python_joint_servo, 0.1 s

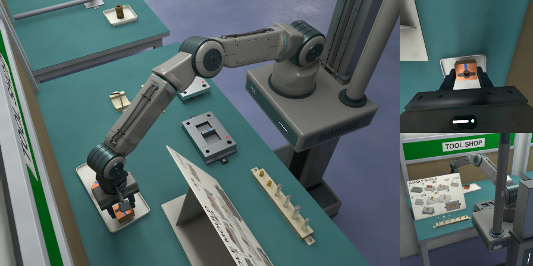R joints -6 70 22 50 -23 63 -75, 733 177 54, 1 0 -100, 99 16 1, 50. Torso joints 557. Base. Camera 725 728 943, -26 -61 -75, -91 41 -1
arm.servo_j([-0.104, 1.224, 0.385, 0.871, -0.404, 1.098, -1.303])
arm.gripper.move(0.050)
torso.move(0.557)
base.move(0.000, 0.000, 0.000)

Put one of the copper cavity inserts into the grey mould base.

arm.servo_j([-0.045, 1.103, 0.392, 1.032, -0.396, 1.067, -1.306])
arm.gripper.move(0.040)
